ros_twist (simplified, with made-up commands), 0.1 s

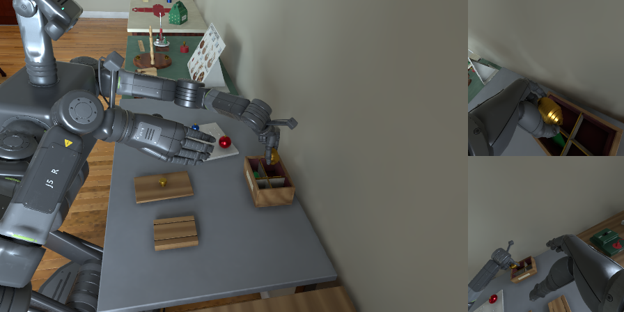R 388 -192 397, 32 78 -54, 91 -41 -4, 96, tips 15 -12 123, 21 106 124, 4 106 125, -13 107 122, -28 104 102. L 644 149 119, 14 -6 -99, -37 -93 0, 45, tips 15 -5 124, 15 -85 125, 6 -45 62, -10 -43 56, -22 -42 51. Base. Camera 457 -798 782, 5 81 -58, 100 -1 7

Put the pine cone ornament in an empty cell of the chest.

right_twist: {linear: {x: 0.000, y: 0.000, z: 0.000}, angular: {x: 0.00, y: 0.00, z: 0.00}}
right_gripper: {position: 0.096}
right_thumb: {thumb_x: 0.000, thumb_y: 0.000, thumb_z: 0.000}
right_index: {index_x: 0.000, index_y: 0.000, index_z: 0.000}
right_middle: {middle_x: 0.000, middle_y: 0.000, middle_z: 0.000}
right_ring: {ring_x: 0.000, ring_y: 0.000, ring_z: 0.000}
right_little: {little_x: 0.000, little_y: 0.000, little_z: 0.000}
left_twist: {linear: {x: 0.020, y: -0.011, z: -0.012}, angular: {x: -0.03, y: -0.04, z: 0.20}}
left_gripper: {position: 0.030}
left_thumb: {thumb_x: 0.000, thumb_y: 0.000, thumb_z: 0.000}
left_index: {index_x: 0.000, index_y: 0.000, index_z: 0.000}
left_middle: {middle_x: 0.000, middle_y: 0.000, middle_z: 0.000}
left_ring: {ring_x: 0.000, ring_y: 0.000, ring_z: 0.000}
left_little: {little_x: 0.000, little_y: 0.000, little_z: 0.000}
cmd_vel: {linear: {x: 0.000, y: 0.000}, angular: {z: 0.00}}
